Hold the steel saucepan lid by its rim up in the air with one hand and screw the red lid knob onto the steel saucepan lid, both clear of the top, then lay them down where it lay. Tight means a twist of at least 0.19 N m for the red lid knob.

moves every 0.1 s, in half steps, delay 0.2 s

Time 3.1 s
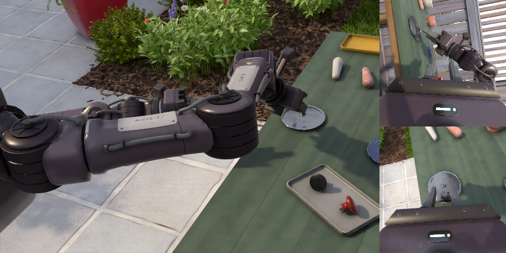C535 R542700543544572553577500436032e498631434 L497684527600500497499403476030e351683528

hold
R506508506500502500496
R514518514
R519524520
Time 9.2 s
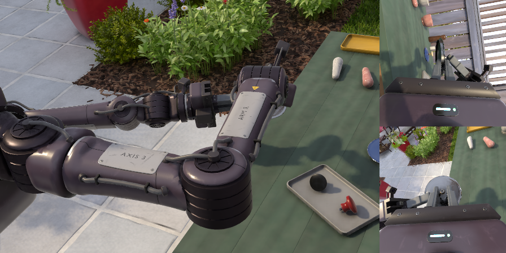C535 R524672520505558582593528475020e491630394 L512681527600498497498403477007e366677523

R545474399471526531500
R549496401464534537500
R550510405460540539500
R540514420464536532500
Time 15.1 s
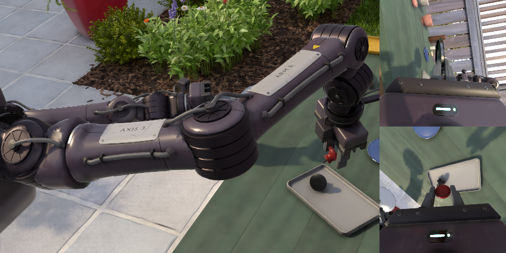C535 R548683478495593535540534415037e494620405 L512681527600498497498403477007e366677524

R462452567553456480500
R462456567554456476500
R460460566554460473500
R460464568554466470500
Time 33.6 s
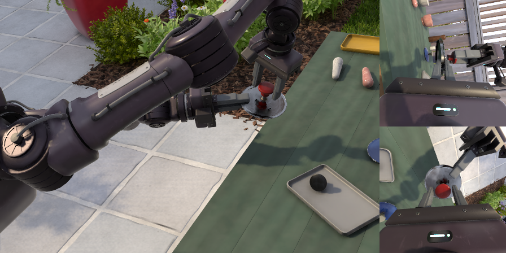C535 R522675524480595523414472542046e490602446 L512681527600498497498403477007e366677523

R496498498520398475500e497500508
R496498498522398474500
R497500497520398475500e500506508
R496496498520398475500
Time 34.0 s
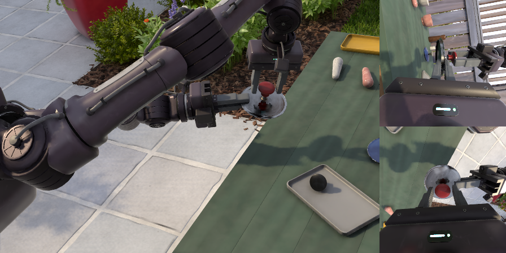C535 R522675525481595523407490464046e489600446 L512681527600498497498403477007e366677523

R496498498520398475500e498504510
R496498498522398474500e501508507
R497500497520398475500e501512510
R496498498520398475500
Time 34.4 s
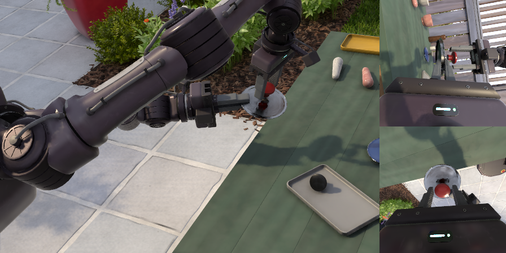C535 R522674525481595523451511414046e490601445 L512681527600498497498403477007e366677523

R497498500520398475500e497502511
R496496498520398475500
R496498498522398476500e500506508
R496496498523398475500e503510509
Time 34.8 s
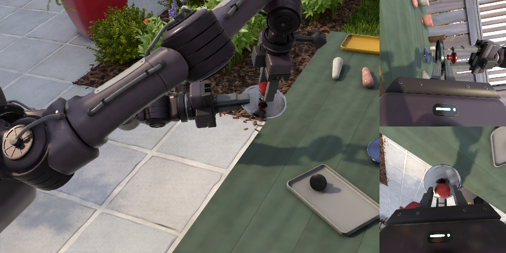C535 R522675525481595523528528408046e489600446 L512681527600498497498403477007e366677523

R497500497522398474500
R496498498520398475500e497502511
R496496498520398475500e498508516
R496498498520398475500e498506513
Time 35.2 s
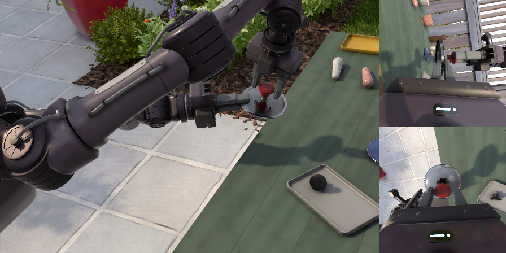C535 R522674525480595524592526470046e490601445 L512681527600498497498403477007e366677523

R496498498520398475500e497502511
R496498498522398474500e498500510
R496498498522396474500
R497498497519404476488e495498513
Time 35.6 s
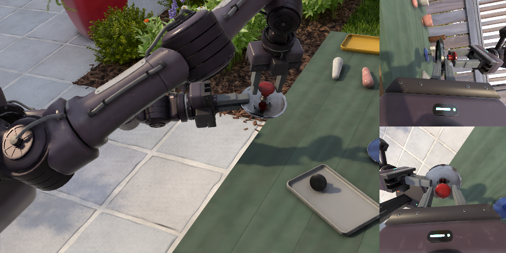C535 R522675525480595523592510538046e490601446 L512681527600498497498403477007e366677523

R496498498512442486500
R496498498504480496500
hold
hold
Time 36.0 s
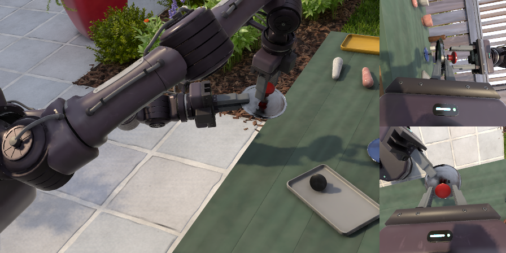C535 R522675525480595523557492581037e489600446 L512681527600498497498403477007e366677523

hold
R496498498499508501500
R496498498491546511500
R496498498483588522500
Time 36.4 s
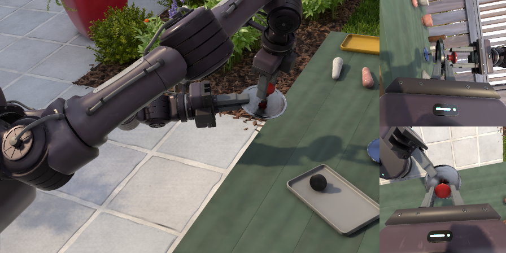C535 R522674525480595523559492580037e489600446 L512681527600498497498403477007e366677524

R497500497478608526500
R497498497477610528500
R496498498477610528500e501514513
R496498498477610525500
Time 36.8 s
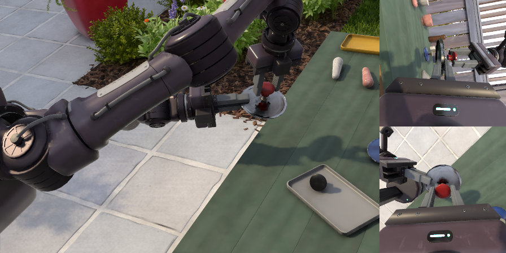C535 R522675525480595524597516518037e491605446 L512681527600498497498403477007e366677523

R494498497477610525500e498504510
R497498497478610526500e497498508
R496498498478610526500e497498508
R496498498477610528500
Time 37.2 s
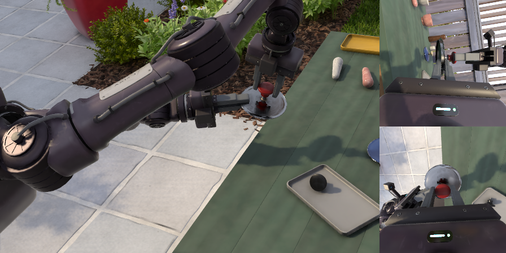C535 R522674525480595524565531430037e491605446 L512681527600498497497403477007e366677523

R494498497475610526500e495500515
R496498498475610526500e494496508
R494498497477610525500
R494500497477610528500e497502511
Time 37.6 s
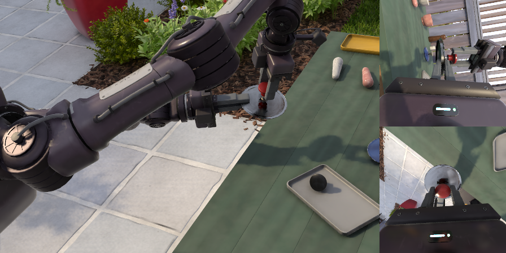C535 R522675525481595524495523403037e491605446 L512681527600498497497403477007e366677523

R497500497477610528500e494496514
R496496498477610528500e495500513
R494498497477610528500e497504514
R494498497477610528500e497502514
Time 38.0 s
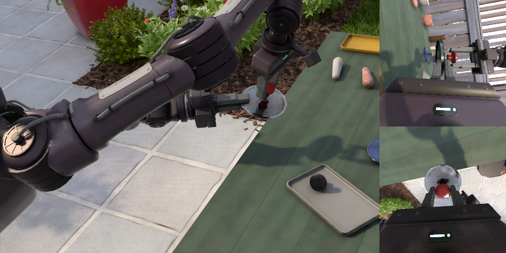C535 R522675525481595524421499438037e491605446 L512681527600498497498403477007e366677523

R496498498477610528500e495500513
R496498498477610528500
R496498498477610528500e497504514
R496498498478610526500e497498508
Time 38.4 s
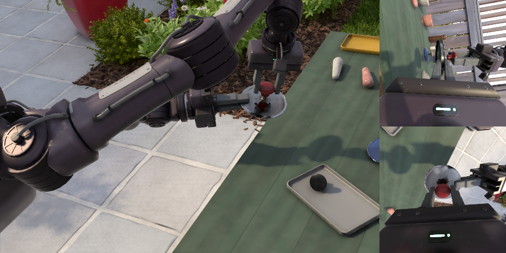C535 R522675525481595523405476518037e491606447 L512681527600498497498403477007e366677523

R494496497478610526500
R494498497478610526500e498504513
R496500498477610528500
R496498498480602525510
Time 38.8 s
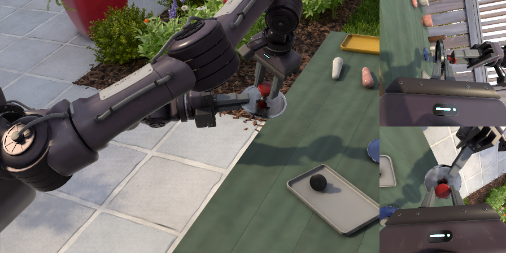C535 R522675525481595523457470585037e491606446 L512681527600498497498403477007e366677523

R496498498487564515509
R497498497496522504500
R496498498500504500500
hold
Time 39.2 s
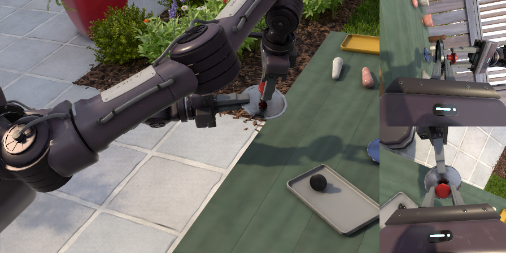C535 R522675525481595523506478597041e492608447 L512681527600498497498403477007e366677523

hold
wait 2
R494498497509456489500e494488511
R494498497519414479500
R496496498520400475500
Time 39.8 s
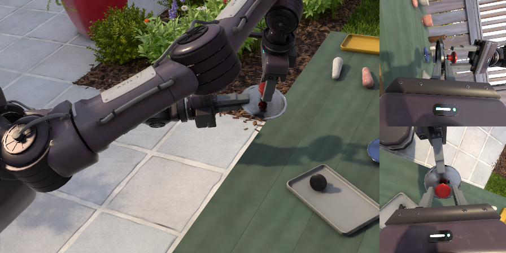C535 R522675525480595523502477597046e491607447 L512681527600498497498403477007e366677523

R497498497520398475500
R497496500520398475500e489480508
R497498497520398475500
R494496497520398475500
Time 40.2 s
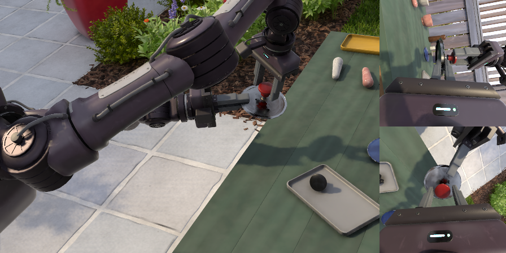C535 R522675525480595523431470566046e490603446 L512681527600498497498403477007e366677523

R496498498520398475500e497500506
R497498497522398474500
R497500497520398475500e498504507
R496496498520398475500e500508511
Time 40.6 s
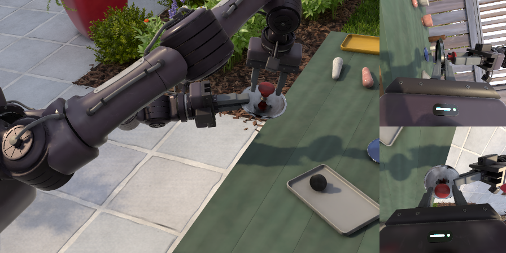C535 R522675525481595523402482493046e489600446 L512681527600498497498403477007e366677523

R496498498520398475500
R496498498520398475500e500506508
R496498498520398475500
R497498497520398475500e498506510
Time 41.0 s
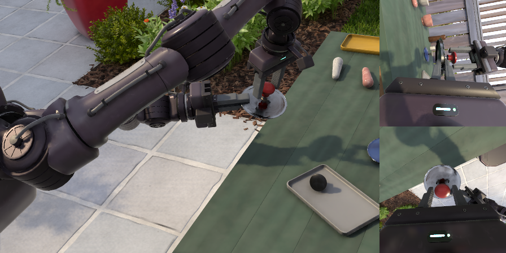C535 R522675524481595523435505424046e490601446 L512681527600498497498403477007e366677523

R497496500523398475500
R496498498522398476500e500506508
R496498498520398475500
R496500498522398474500e500504508
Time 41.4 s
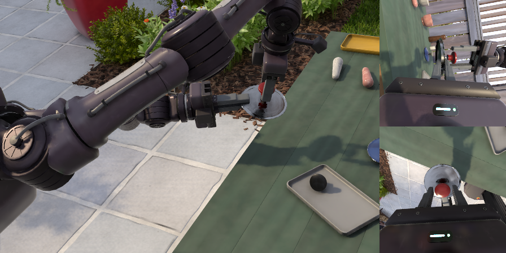C535 R522674525480595524519527406046e490601446 L512681527600498497498403477007e366677523

R496496498522398474500e501508507
R497498497520400475500
R496498498520398475500e497500511
R496498498520398475500e498506513
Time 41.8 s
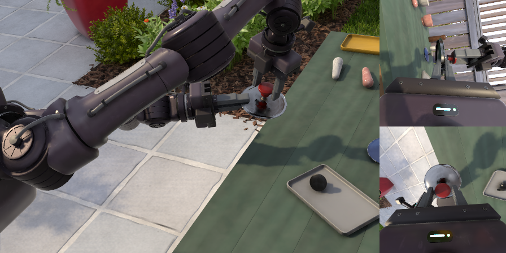C535 R522675524481595524577530444046e490601445 L512681527600498497498403477007e366677523

R497498497520398475500e500508511
R496498498520398475500
R496498498522398476500e497500511
R496496498522398476500e498506510
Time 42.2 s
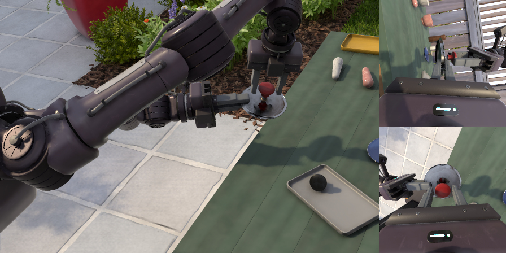C535 R522675525481595523597515519046e489601446 L512681527600498497498403477007e366677523

R497498497519406476488
R496498498513440485500
hold
R497498497
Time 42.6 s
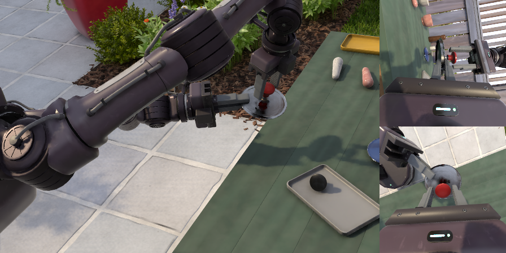C535 R522675524480595523561493579046e489600445 L512681527600498497498403477007e366677523

hold
hold
R497498497499508501500
R497498497490546510500
R496498498481588521500
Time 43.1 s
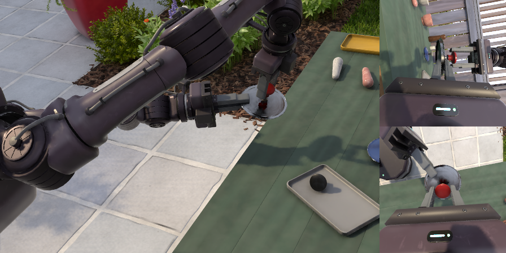C535 R522675525480595524560492580037e489600445 L512681527600498497498403477007e366677524

R496500498478608526500
R496500498477610528500
R497498497477610528500
R496498496478610526500e503512509
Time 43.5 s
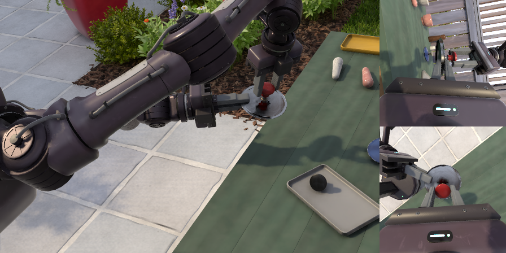C535 R522675525480595524595513528037e491604446 L512681527600498497498403477007e366677524

R494498497477610525500e497498508
R494498497477610525500
R496498498478610526500e498504513
R496500498477610528500e495498513
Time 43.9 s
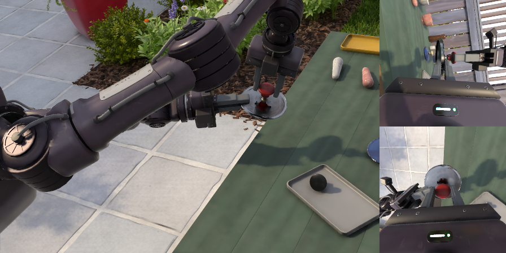C535 R522674525481595524572530438037e491606446 L512681527600498496497403477007e366677524

R496498498475610526500e494496511
R494498497475610526500
R494498497477610528500e497504511
R494500497477610528500e496498510
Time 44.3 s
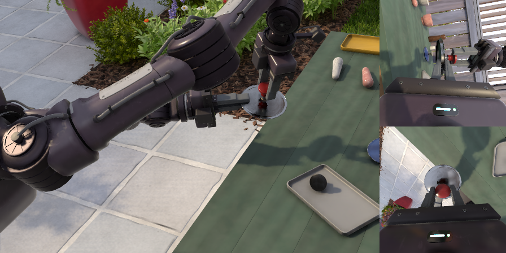C535 R522675525481595524505525403037e491606446 L512681527600498497497403477007e366677523

R494498497475610526500
R494498497475610526500e497504514
R496500498477610528500e494494511
R496498498477610528500
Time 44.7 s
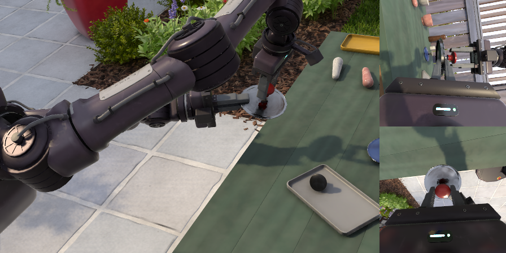C535 R522675524481595523421499439037e491606446 L512681527600498497498403477007e366677524

R494498497477610528500e498506513
R494498497478610526500e498502507
R496498498478610526500e497500511
R496498498478610526500e497502514
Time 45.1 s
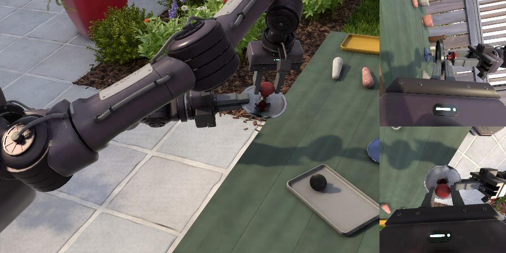C535 R522675525481595523403478509037e491605446 L512681527600498497498403477007e366677523

R496498498478610526500e497498514
R496498498478610526500
R496498498478610526500
R497500497480602525510e501514516
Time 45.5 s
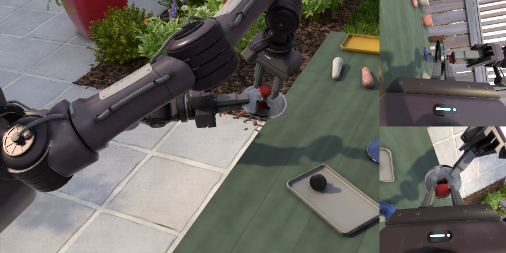C535 R522675525481595523448470580037e491606446 L512681527600498497498403477007e366677523

R497500497487564515509
hold
R494498497499504501500
R496498498500500500500
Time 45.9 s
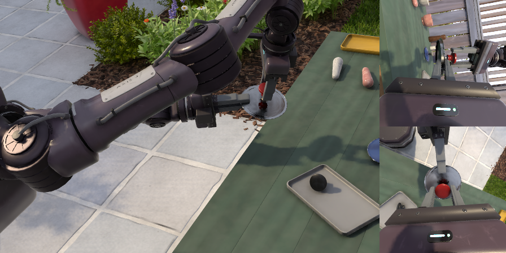C535 R522675525481595523507478597038e492608446 L512681527600498497498403477007e367677523

R496498498
hold
hold
R496498498509456489500
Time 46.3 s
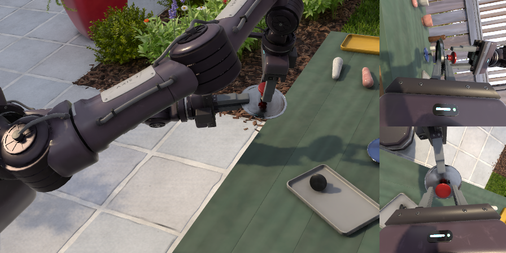C535 R522675524480595523507478597046e492608447 L512681527600498497498403477007e366677523

R496498498519414479500e493484510
R494496500520400475500
R496496498520398475500
R496498498520398475500
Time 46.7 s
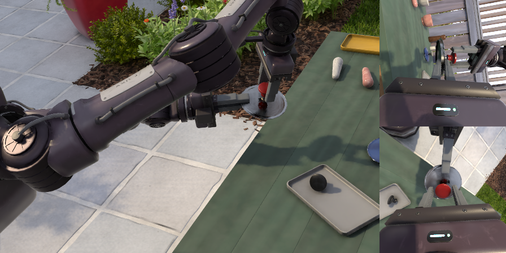C535 R522675525480595523456470585046e491605446 L512681527600498497498403477007e366677523

R499498499522398474500
R497498497522398474500
R496498498520398475500
R496498498520398475500e495500513
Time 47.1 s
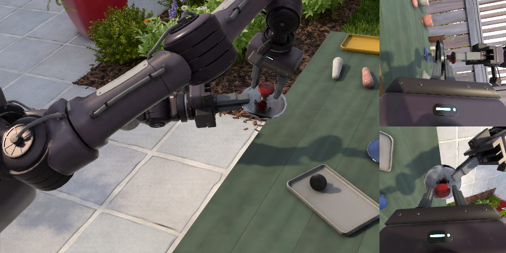C535 R522675525481595523409474532046e490602445 L512681527600498497498403477007e366677523

R496498498520398475500e498506510
R497498497520398475500e500506508
R496496498522398474500e500504508
R496498498522398474500
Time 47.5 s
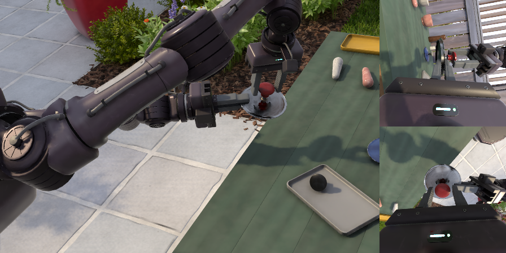C535 R522675525480595523411493455046e490601446 L512681527600498497498403477007e366677523

R496498498520398475500e498504510
R496496498520398475500e501510513
R496500498520398475500
R496500498520398475500e497502511
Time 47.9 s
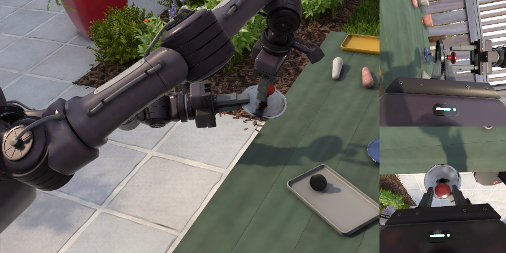C535 R522675525481595523479519404046e490601446 L512681527600498497498403477007e366677523

R496496498522398474500
R497498497522398474500e500504508
R496496498520398475500e500510511
R496500498520398475500
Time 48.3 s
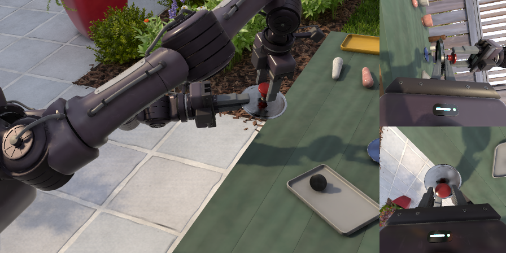C535 R521675525481595524547530417046e490601445 L512681527600498497498403477007e366677523

R497498500520398475500e498504510
R496496498520398475500
R497498497522398476500e500506511
R496498498520398475500
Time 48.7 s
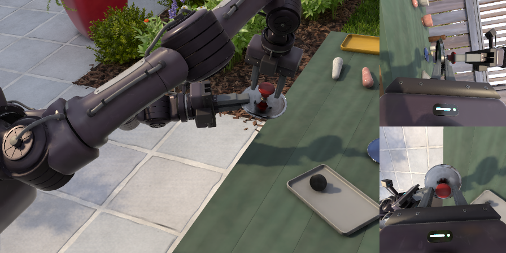C535 R522675525481595523595524480046e489601446 L512681527600498497498403477007e366677523

R497500497520398475500e498504510
R496496498522398474500
R497498497519406476488e497500508
R496496498512440486500
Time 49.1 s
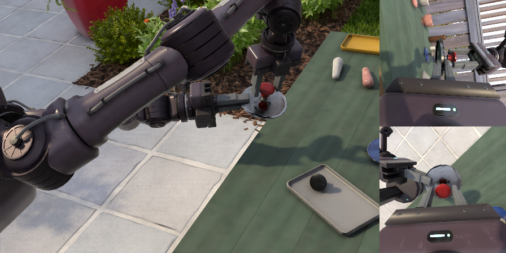C535 R522675525480595524583503556046e490600445 L512681527600498497498403477007e366676523

hold
hold
R496498498499508501500
R496498498491546511500
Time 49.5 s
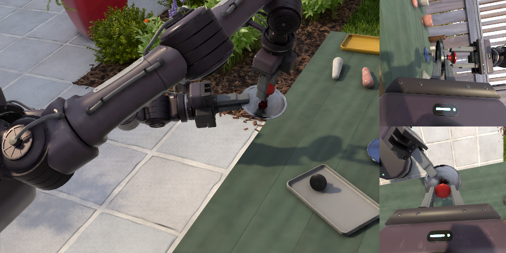C535 R522675525480595523557492581037e489600446 L512681527600498497498403477007e366677523

R496498498483588522500
R496500498478608526500
R496500498478610526500
R496498498478610526500e503516511
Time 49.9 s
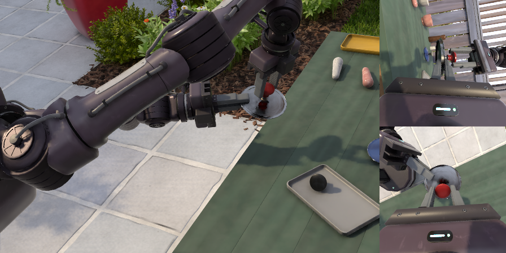C535 R522675525480595524592510539037e490603446 L512681527600498497498403477007e366677523

R496498498478610526500e498506513
R494498497478610526500
R494498497478610526500e500502511
R496500498477610528500e495496513
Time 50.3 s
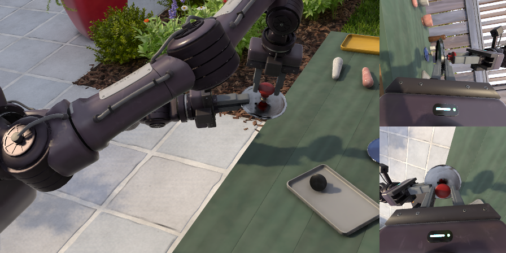C535 R522675525480595524590527466037e491606446 L512681527600498497497403477007e366677524

R496498498477610528500
R496498498478610526500e498502513
R494498497477610525500
R494498497475610526500e495502513
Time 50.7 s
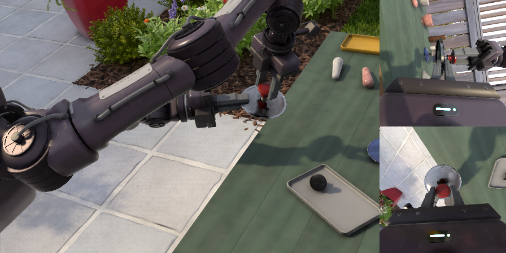C535 R522675525480595524517527405037e491606446 L512681527600498497498403477007e366677524

R493500498477610528500e494496514
R494498500477610528500
R494498500477610528500e497506514
R494500497477610528500e495498513
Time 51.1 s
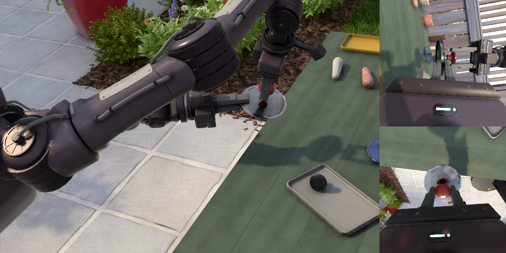C535 R522675525481595524445510417037e491606446 L512681527600498497498403477007e366677524

R494498497477610528500e496498510
R494498497478610526500e498502510
R494498500478610526500e498504513
R496498498477610528500e495502515
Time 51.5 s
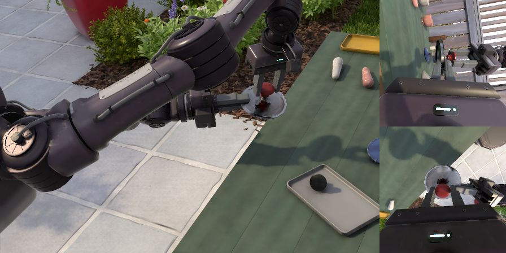C535 R522675525481595523402484486037e491605446 L512681527600498497498403477007e366677524

R496498498477610528500e495502515
R496498498478610526500e498504510
R496498498478610526500e498504510
R496498498478612526500
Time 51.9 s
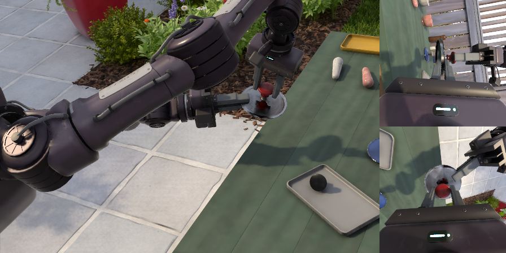C535 R522675525481595523438470573037e491605447 L512681527600498497498403477007e366677523

R496498498480604525509e501512513
R496500498488564517500
R496498498497522506500
R496498498
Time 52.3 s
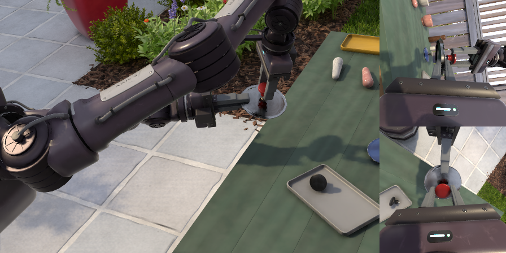C535 R522675525480595523505477597037e492607447 L512681527600498497498403477007e366677523

R496498498500500500500
hold
hold
hold
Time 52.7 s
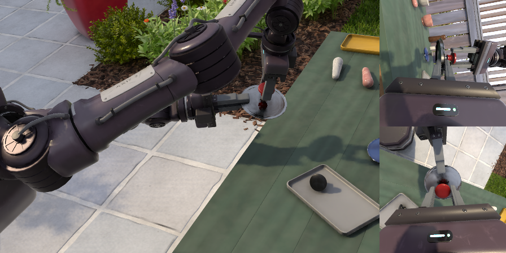C535 R522675525480595523507478597037e492607447 L512681527600498497498403477007e366677523

hold
hold
R496498498509456489500
R496498498517414478500
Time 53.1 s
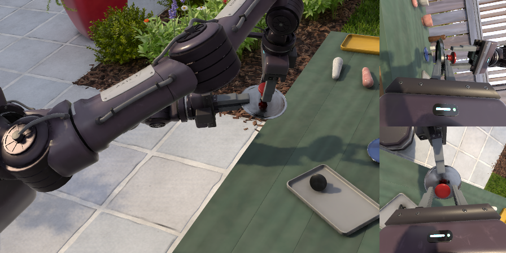C535 R522675525480595523507477597046e492607447 L512681527600498497498403477007e366677523

R496496498520400475500e491482505
R497498497520398475500
R496498498522396474500
R496498498522398474500
